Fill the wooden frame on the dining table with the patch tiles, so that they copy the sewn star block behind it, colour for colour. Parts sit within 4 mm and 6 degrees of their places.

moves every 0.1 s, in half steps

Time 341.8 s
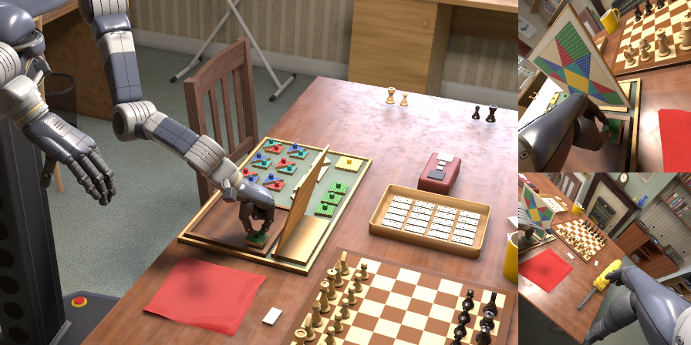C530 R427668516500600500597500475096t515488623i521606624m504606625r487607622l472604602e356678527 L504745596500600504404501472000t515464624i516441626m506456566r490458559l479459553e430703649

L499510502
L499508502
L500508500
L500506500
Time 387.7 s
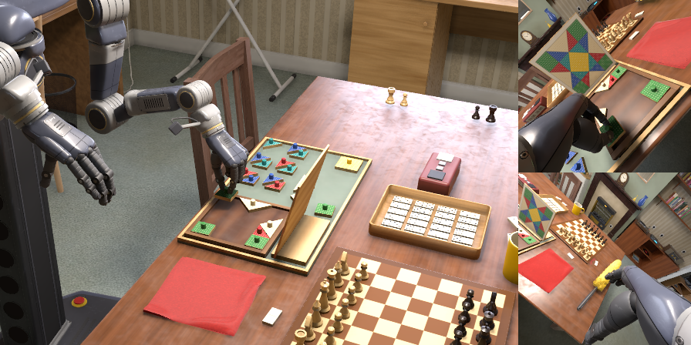C530 R427668516500600500597500475096t515488623i521606624m504606625r487607622l472604602e356678527 L486743638500600500420500561002t515467624i516444626m507456566r490459558l478460553e405720693

L498514503
hold
L499500502
hold
hold
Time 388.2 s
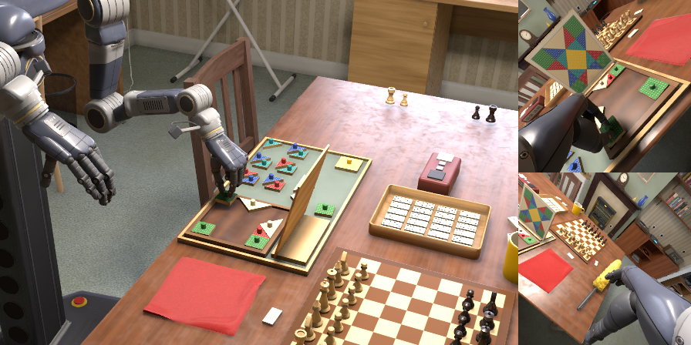C530 R427668516500600500597500475096t515488623i521606624m504606625r487607622l472604602e356678527 L486745638500600500420500561002t515467624i516444626m507456566r490459558l478460553e404720694

L502500504498498496500
L504502505496496495500
L502504504
L499508502498498499500
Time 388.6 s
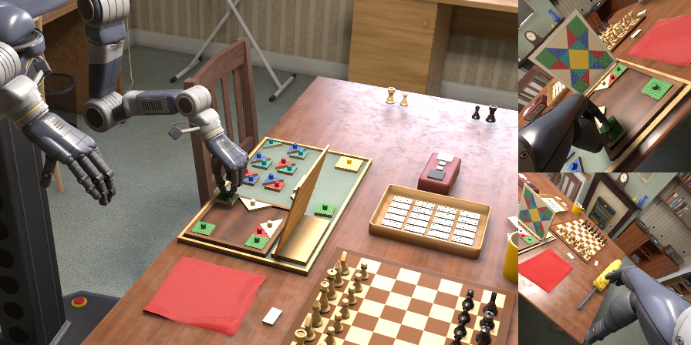C530 R427668516500600500597500475096t515488623i521606624m504606625r487607622l472604602e356678527 L487746638502600498419503559002t515467624i516444626m507456566r490459558l478460553e403720695

L498510503
L498510506
L499508509
hold
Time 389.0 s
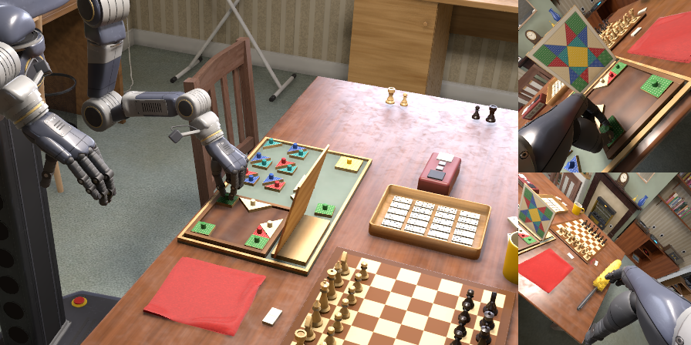C530 R427668516500600500597500475096t515488623i521606624m504606625r487607622l472604602e356678527 L487748639502600498419503559002t515467624i516444626m507456566r490459558l478460553e402720696

hold
L499500502
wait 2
Li501506498r500499500
L499500502t500497499i500503499
Lt500501500i500499500r500501500
Lt500502500i500498500r500501500
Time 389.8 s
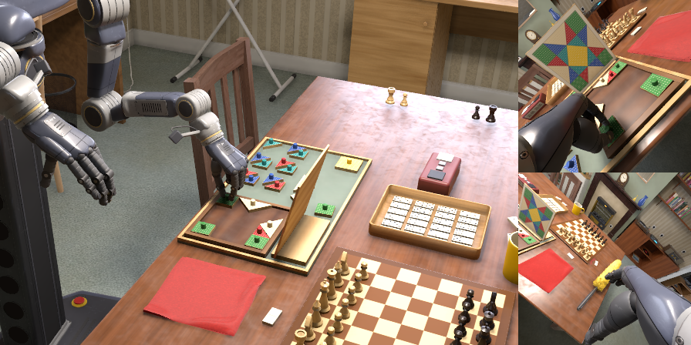C530 R427668516500600500597500475096t515488623i521606624m504606625r487607622l472604602e356678527 L487748639502600498419503559003t515468624i516443626m507456566r490459558l478460553e402720696

L499498502t500503500i500497500
Lt500504500i499496500
L499494502t500506500i499492500m500500502r500500502l500500502
L499482502t500503500m500500505r500501503l501502503
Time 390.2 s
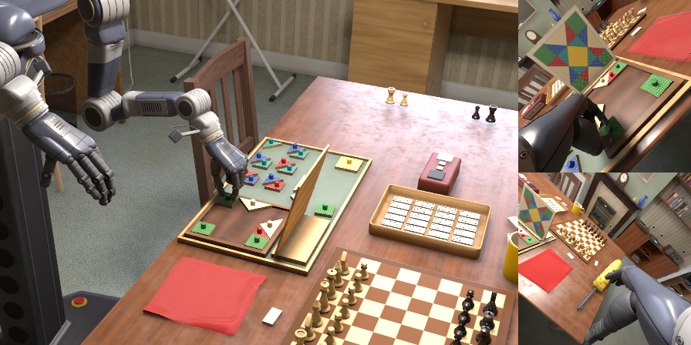C530 R427668516500600500597500475096t515488623i521606624m504606625r487607622l472604602e356678527 L487748639502600498419503559011t515473624i515437626m507456567r490459559l478460554e402720696

L501470503r500502503l501502503
L507476514m500499504r500502503l501502503
L515488529502500501500m500500502r500500502l500500502
L527494546m500500502r500500502l500500502
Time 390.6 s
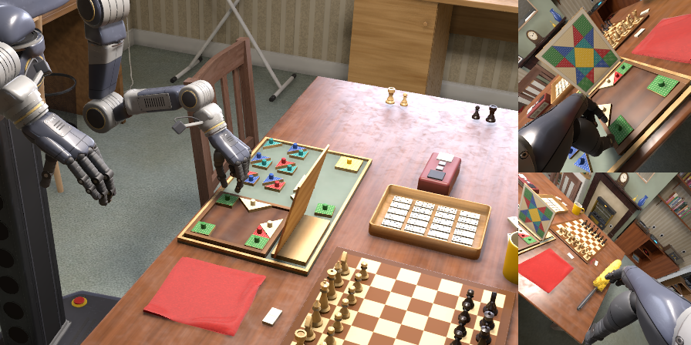C530 R427668516500600500597500475096t515488623i521606624m504606625r487607622l472604602e356678527 L489743643502600498419502559013t515473624i515434626m507456571r490461563l479462557e404720694

L538498566m499500502r500500502
L548500580500502500500r500500502l500500501
L551500583m500500502l500499501
L552498584r500499501
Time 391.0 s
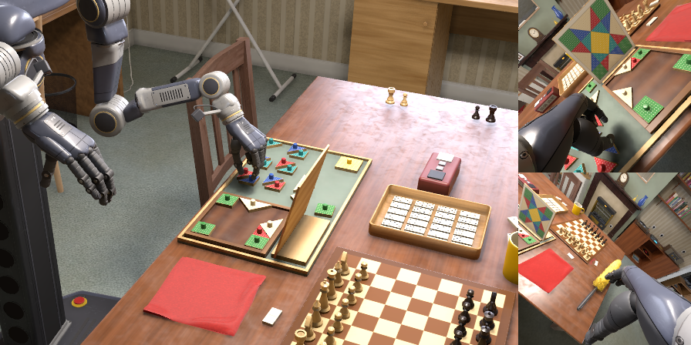C530 R427668516500600500597500475096t515488623i521606624m504606625r487607622l472604602e356678527 L500743660501600498420502559013t515473624i515433626m506456573r490461565l478461559e408720690

L551500586502500501500r500499501l501499501
L551500586
L551500586e565490471
L551498586
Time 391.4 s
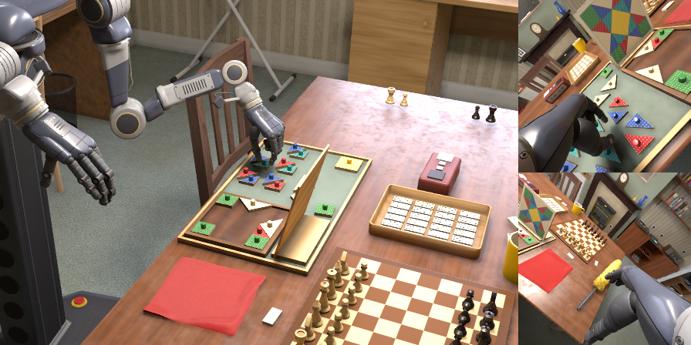C530 R427668516500600500597500475096t515488623i521606624m504606625r487607622l472604602e356678527 L511743679501600499420501560013t515473624i515433626m507456574r490460566l479461559e420719684

L552498584503502499500
L553500587
L551500586
L551498586500500500500
